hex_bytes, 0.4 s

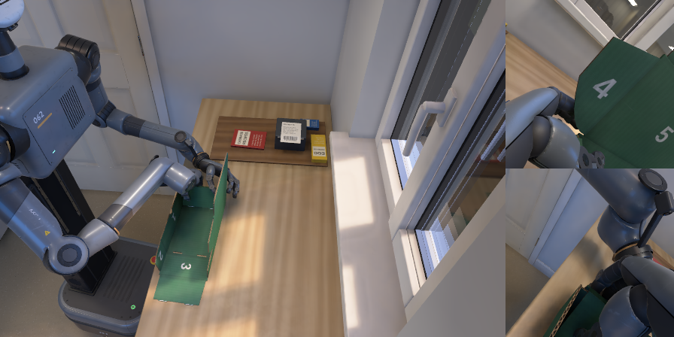R -219 1026 820, -1 100 -1, 9 1 100, 27, tips 17 25 122, 26 69 124, 6 68 124, -14 68 120. L -112 996 802, 7 18 -98, -100 -4 -8, 37, tips 19 -34 123, 26 -77 125, 6 -98 125, -17 -99 121. Base. Camera 1896, 0 74 67, 100 0 0

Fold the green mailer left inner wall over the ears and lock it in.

7FC837878800800800ED97F984B7F47FB7C97FA8007D07FB8037F98028028027F98008008009EF800800800800800800800800800800800800800800800
